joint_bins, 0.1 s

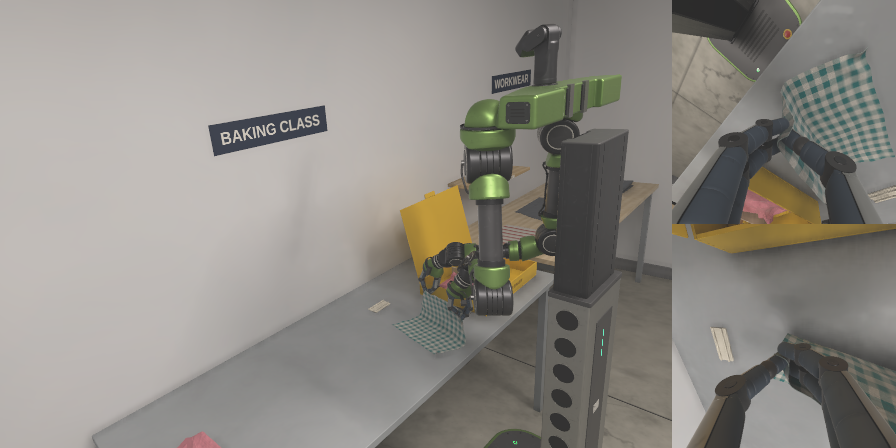R joints -31 -6 90 -36 -34 -134, 506 -24 124, 30 7 -95, -95 -9 -31, 0, tips 0 -3 145, 12 2 147, -12 6 147. L joints -52 -23 111 -37 -81 -80, 289 48 123, 6 -18 -98, 77 63 -7, 0, tips 0 5 145, 12 -3 147, -12 -2 147. Torso joints 819. Base. Camera -570 1332 1040, 73 -61 -32, -66 -74 -10

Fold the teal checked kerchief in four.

125 132 122 123 127 135 0 128 128 128 128 128 128 128 128 128 135 126 128 129 133 123 1 128 128 128 128 128 128 128 128 128 128 128 128 128
